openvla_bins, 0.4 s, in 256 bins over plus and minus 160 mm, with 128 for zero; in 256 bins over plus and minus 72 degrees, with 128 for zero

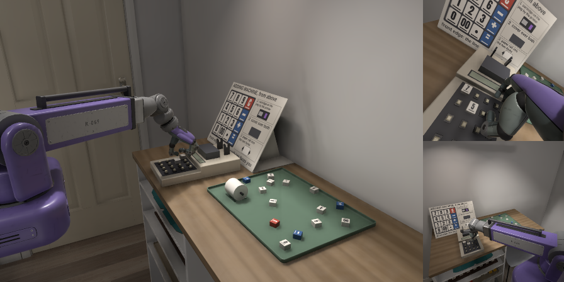R -106 59 1265, -11 92 37, 97 1 26, 15, tips 17 24 104, 17 72 107, 7 36 87, -8 31 79, -18 33 70. Base. Camera 558, -4 -94 -34

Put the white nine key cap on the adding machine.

209 137 95 131 157 135 42 128 128 128 128 128 128 128 128 128 128 128 128 128 128 128 128 128 128
